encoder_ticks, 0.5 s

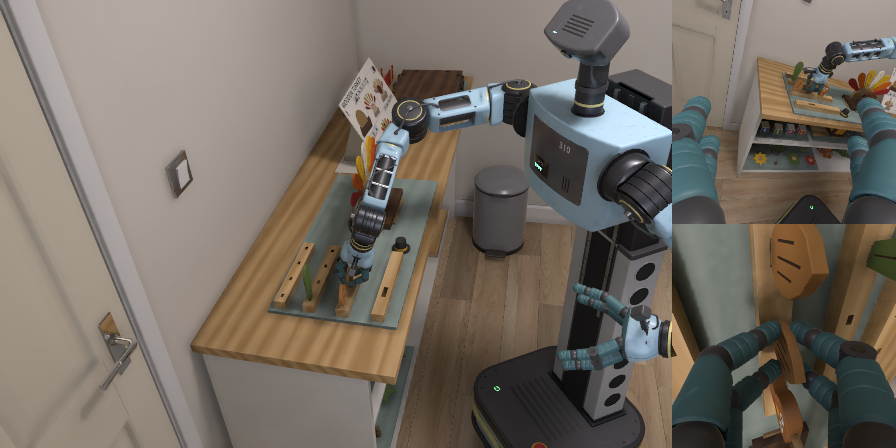R joints 89 21 -116 73 77 -72 91, 575 -177 73, 19 -29 -94, 81 -50 32, 3, tips 19 -8 131, 19 11 132, -19 11 131, -19 -9 131. L joints -34 35 64 117 126 -84 52, 341 395 321, 63 -74 -23, -66 -67 35, 112, tips 19 66 131, 19 -66 131, -19 -66 131, -19 66 131. Torso joints 715. Base. Camera 902 1006 1125, -20 -79 -58, -94 32 -10
3061,2285,730,2878,2923,1227,3087,3,19,-8,131,19,11,132,-19,11,131,-19,-9,131,1660,2447,2779,3383,3478,1089,2635,112,19,66,131,19,-66,131,-19,-66,131,-19,66,131,715,0,0,2048

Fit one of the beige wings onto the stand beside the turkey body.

3125,2325,740,2940,2951,1192,3082,0,19,3,127,19,-7,124,-19,-4,124,-19,5,124,1660,2448,2780,3384,3478,1089,2637,112,19,66,131,19,-66,131,-19,-66,131,-19,66,131,714,0,0,2048
